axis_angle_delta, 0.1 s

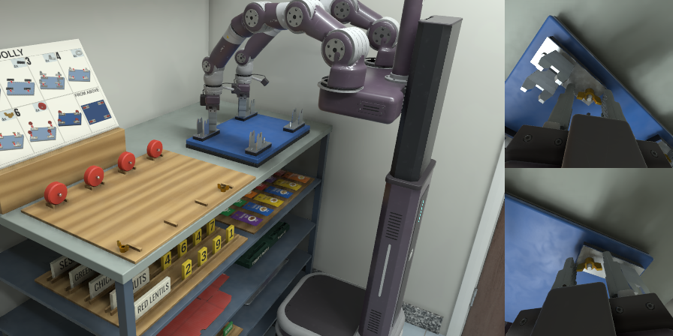R 565 -105 65, 1 1 -100, 56 -83 0, 43. L 562 105 65, 0 0 -100, 56 -83 -1, 43. Base. Camera -362 1433 634, 45 -79 -42, -86 -51 5

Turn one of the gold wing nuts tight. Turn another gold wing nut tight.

right position: 0.0 -0.1 0.0; rotation: -0.02 0.01 1.00 29.5
left position: -0.1 0.0 0.0; rotation: 0.00 -0.01 1.00 29.5
